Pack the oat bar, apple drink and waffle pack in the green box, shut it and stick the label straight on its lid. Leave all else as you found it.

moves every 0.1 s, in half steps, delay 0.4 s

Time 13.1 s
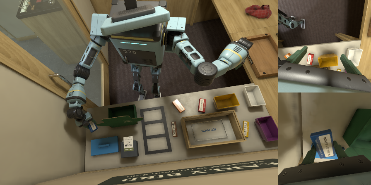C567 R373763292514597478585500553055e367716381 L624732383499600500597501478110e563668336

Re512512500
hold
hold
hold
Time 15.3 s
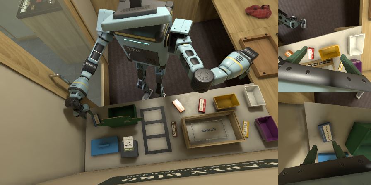C567 R365765309511597477591499541050e379721396 L626731364500600500593500464110e561668326

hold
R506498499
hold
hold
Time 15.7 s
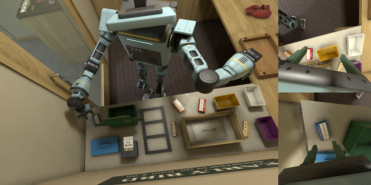C567 R367764309511597476591500541050e379721397 L628732364499600500593501464110e562668326

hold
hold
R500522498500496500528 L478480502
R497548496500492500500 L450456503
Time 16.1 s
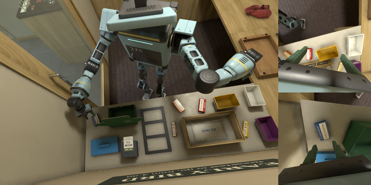C567 R368764309511597476591500541050e380721397 L629732364499600500593501464110e562668326

R496562499 L425436503
R498560500500498500500 L414424505
R502548500 L410418506
R502534500 L410418506
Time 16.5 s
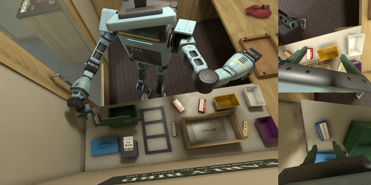C567 R368767309511597477590500543062e381722396 L626729364499600500593501464110e557666325

R502522500 L408418506
R500514500 L410422506
R500506500 L425436503
L446452504e437462534
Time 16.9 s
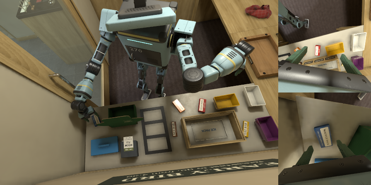C567 R367779308511597477590500544078e384724395 L607712365500600500593500464110e538659327

L472476503e460464527
L492492501
hold
hold
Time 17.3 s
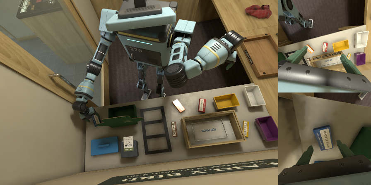C567 R367781308511597477590500544078e384724395 L591698366500600500593500464110e523655331

hold
hold
R498500500
R498500500
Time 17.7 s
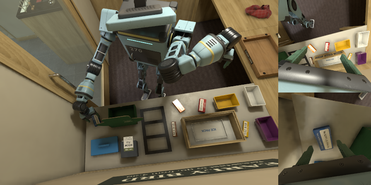C567 R368781308511597477590500544078e384724395 L587695366499600501593501464110e518651334

hold
hold
R500518500
R500534500
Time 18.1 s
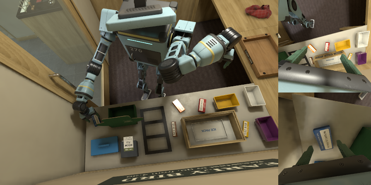C567 R367781308511597477590500544078e384724395 L587695366499600501593501464110e518651334

R502538500
R502530498
R502522500
R500514500
hold
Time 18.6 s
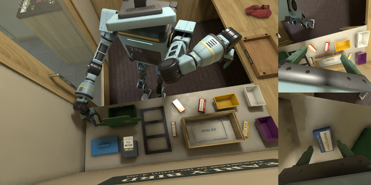C567 R367786308511597477590500544078e386724394 L587695366499600501593501464110e518651334

hold
R500500500
hold
R500500500500500500472
